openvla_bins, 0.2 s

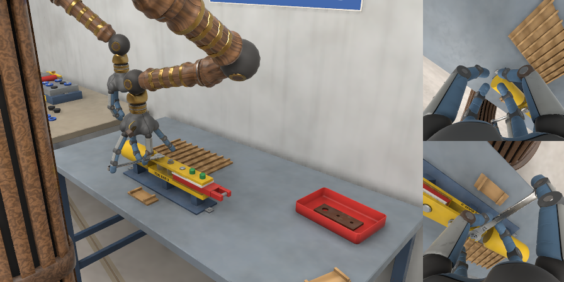R -247 65 1429, 1 92 39, -63 -30 72, 12, tips 0 -16 178, 116 -7 177, 2 16 178, -129 0 171. L -351 -108 1641, 1 92 38, 69 -28 66, 34, tips 0 27 179, 27 0 179, 0 -27 179, -26 0 179. Base. Camera 735, 0 -92 -38

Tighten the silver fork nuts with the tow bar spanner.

124 125 137 128 163 143 1 129 128 127 128 128 128 128 128 128 128 128 128 128 128 128 128 128 128 44 128 128 128 128 128 128 128 128 128 128 128 128 128 128 128
